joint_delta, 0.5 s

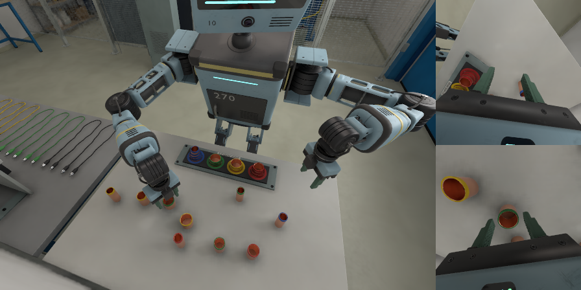R joints 99 26 -83 83 79 -90 -5, 551 -135 50, -1 0 -100, -87 49 1, 62. L joints 114 75 -86 130 94 -93 -6, 368 330 153, 1 -1 -100, 87 49 0, 58. Torso joints 446. Base. Camera 801 143 727, -62 -20 -75, -31 95 0

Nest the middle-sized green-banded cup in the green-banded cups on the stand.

R495498498497497504499471 B500500500
